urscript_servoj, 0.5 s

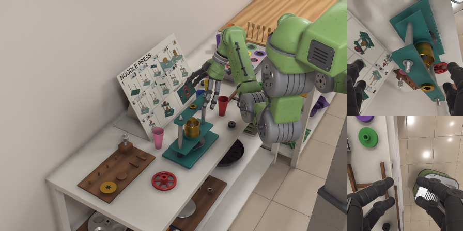R joints 16 -13 65 60 58 -145 -156, 479 -309 151, 0 0 -100, -95 -32 1, 34, tips 18 -25 147, 18 25 147, -18 25 147, -18 -25 147. L joints -27 -2 61 56 83 155 115, 521 106 216, 15 44 -88, -97 23 -5, 126, tips 19 74 146, 18 -74 147, -18 -74 147, -18 74 147. Torso joints 780. Base. Camera -518 1063 1216, 61 -49 -62, -62 -79 1
servoj([0.2709, -0.2341, 1.1343, 1.0415, 1.0038, -2.5305, -2.7286]) # right
rq_move(186) # right
set_thumb([0.018, -0.025, 0.147]) # right
set_index([0.018, 0.025, 0.147]) # right
set_middle([-0.018, 0.025, 0.147]) # right
set_ring([-0.018, -0.025, 0.147]) # right
servoj([-0.4676, -0.0389, 1.0670, 0.9816, 1.4491, 2.7061, 2.0024]) # left
rq_move(0) # left
set_thumb([0.019, 0.074, 0.146]) # left
set_index([0.018, -0.074, 0.147]) # left
set_middle([-0.018, -0.074, 0.147]) # left
set_ring([-0.018, 0.074, 0.147]) # left
set_torso([0.780])
set_base([0.000, 0.000, 0.0000])

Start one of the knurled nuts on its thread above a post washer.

rq_move(185) # right
set_index([0.018, 0.025, 0.146]) # right
set_middle([-0.018, 0.025, 0.146]) # right
set_ring([-0.018, -0.025, 0.146]) # right
servoj([-0.5137, -0.1481, 1.1895, 1.0499, 1.5446, 2.7238, 1.8012]) # left
rq_move(52) # left
set_thumb([0.019, 0.058, 0.147]) # left
set_index([0.018, -0.056, 0.147]) # left
set_middle([-0.018, -0.057, 0.147]) # left
set_ring([-0.018, 0.056, 0.147]) # left
set_base([0.000, 0.000, 0.0001])
